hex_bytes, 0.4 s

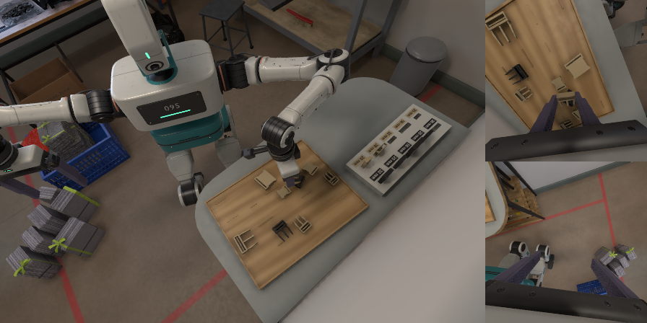R -589 601 289, 0 100 0, -97 0 -23, 128. L 63 744 359, 13 99 3, -26 0 96, 45. Base. Camera 833, -9 87 49, 99 11 0

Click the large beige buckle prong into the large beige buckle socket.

8008008008008008000005B08137E87E99B34C1B9F800800800
